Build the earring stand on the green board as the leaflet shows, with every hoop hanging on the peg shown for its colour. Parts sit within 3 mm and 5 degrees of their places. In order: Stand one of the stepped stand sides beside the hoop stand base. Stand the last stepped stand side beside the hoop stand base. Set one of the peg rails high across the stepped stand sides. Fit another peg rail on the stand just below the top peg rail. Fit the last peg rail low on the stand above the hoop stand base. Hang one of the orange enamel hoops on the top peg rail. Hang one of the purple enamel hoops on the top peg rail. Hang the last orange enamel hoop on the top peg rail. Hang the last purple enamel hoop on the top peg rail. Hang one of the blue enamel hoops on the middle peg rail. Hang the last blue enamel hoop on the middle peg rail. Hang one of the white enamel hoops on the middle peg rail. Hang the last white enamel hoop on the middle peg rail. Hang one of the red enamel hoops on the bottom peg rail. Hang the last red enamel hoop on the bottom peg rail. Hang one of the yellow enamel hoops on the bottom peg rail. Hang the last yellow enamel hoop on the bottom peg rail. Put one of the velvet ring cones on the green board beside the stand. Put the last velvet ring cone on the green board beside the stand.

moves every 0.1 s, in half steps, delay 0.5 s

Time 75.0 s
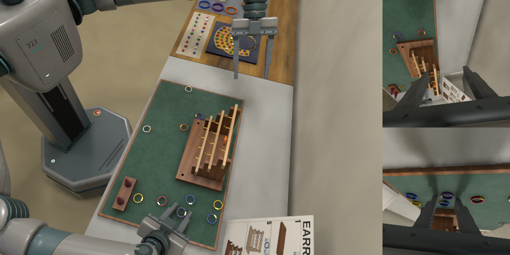C557 R508700297536571561414500550041e401647278 L558638386510582444597480488082e511620489

R496484502
R493470507498498496500
R485452526491490482500e460480480
R476442549481482468500
R478436579472472452500
R487430602465468445500
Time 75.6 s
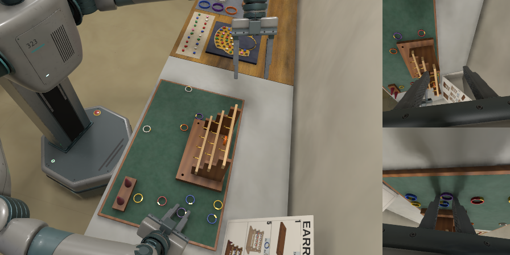C557 R508700297536571561414500550030e401647278 L558638386510582444597480488082e511620489

R501428616460464442500
R514430623457464442500e481482492
R523432624454464443500e503478499
R527436624453466444500e518476505
R533436623450468445500e534470511
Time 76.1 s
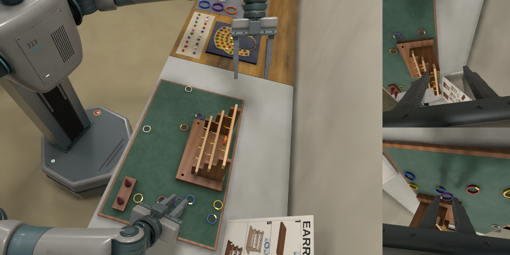C557 R505691305543570557411521540030e392643274 L558638386510582444597480488082e511620489

R537438624449468447500
R544438621445468449500
R549442617444470450500
R557444613441472451500
R566446607440472453500
